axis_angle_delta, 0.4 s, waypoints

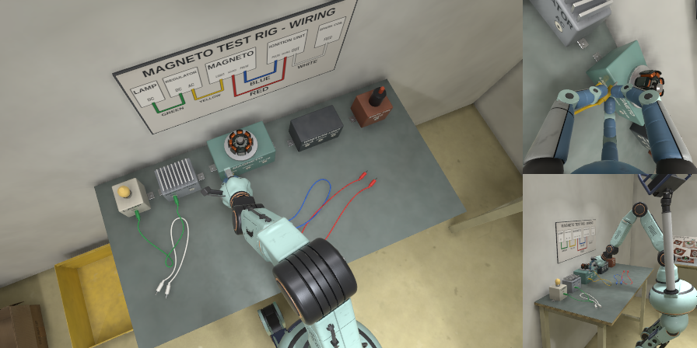R 528 71 952, 70 0 -71, 35 -87 35, 9, tips 0 -13 146, 9 5 144, -13 7 146. Base. Camera 179 115 2003, 29 -13 -95, -38 -93 1

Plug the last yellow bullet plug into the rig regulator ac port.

position: 3.3 0.0 -0.6; gripper: 0.5; thumb: 0.0 0.1 -0.1; index: 0.0 0.0 0.0; middle: 0.3 -0.3 -0.2
base: -0.1 0.0 0.0
